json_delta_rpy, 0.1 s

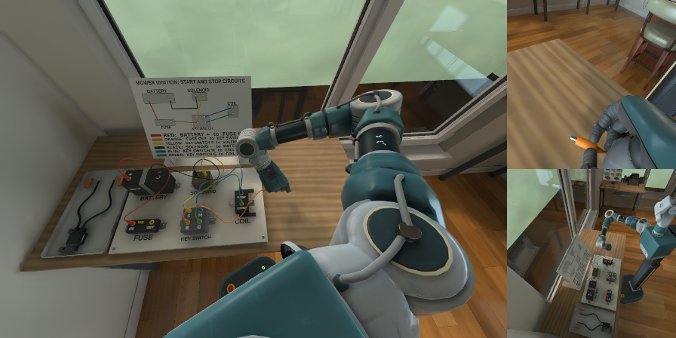R 323 -274 78, 5 -38 -92, -100 -1 -5, 0, tips 18 36 106, 19 57 108, 7 45 66, -10 42 58, -22 41 53. Base. Head -29 57. Camera 114 -38 645, 47 -26 -84, -48 -88 0

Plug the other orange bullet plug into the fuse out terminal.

{"arm": {"position": {"x": 4.2, "y": 19.2, "z": 20.3}, "rotation": {"roll": 1.9, "pitch": -1.5, "yaw": -2.7}, "middle": {"middle_x": 0.0, "middle_y": -0.1, "middle_z": -1.4}, "ring": {"ring_x": -0.1, "ring_y": 1.0, "ring_z": -1.3}}}
